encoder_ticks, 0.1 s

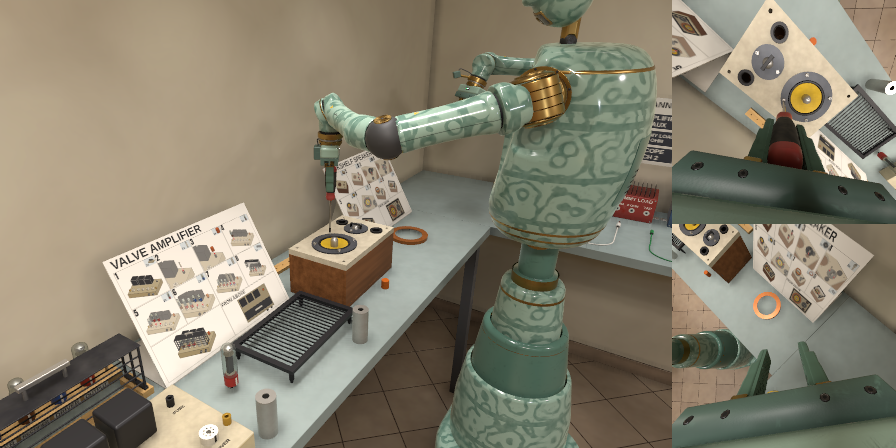R joints 53 86 -49 109 -101 85 -60, 404 -390 394, 24 38 -89, 83 -55 -1, 40. L joints 72 36 -70 76 110 -115 106, 536 252 298, 1 0 -100, -51 86 0, 29. Torso joints 497. Base. Camera -181 1318 735, 50 -77 -40, -84 -55 0
2650,3026,1493,3293,905,3014,1360,40,2864,2455,1255,2915,3299,742,3249,29,497,0,0,2048

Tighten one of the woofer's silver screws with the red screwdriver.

2649,3026,1492,3294,904,3013,1361,40,2866,2463,1247,2922,3299,755,3391,0,497,0,0,2048
